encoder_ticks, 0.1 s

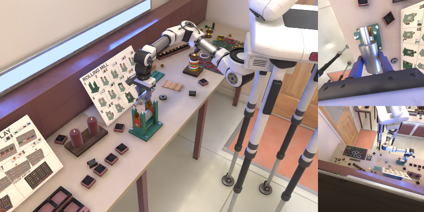R joints 39 105 -83 108 -74 91 3, 684 140 226, 0 0 -100, 93 -38 1, 42. Torso joints 632. Base. Camera 380 1172 1110, 16 -73 -66, -98 -22 0
2487,3247,1099,3280,1210,3087,2081,42,632,0,0,2048

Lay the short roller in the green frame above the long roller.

2492,3226,1072,3302,1185,3064,2091,32,632,0,0,2048
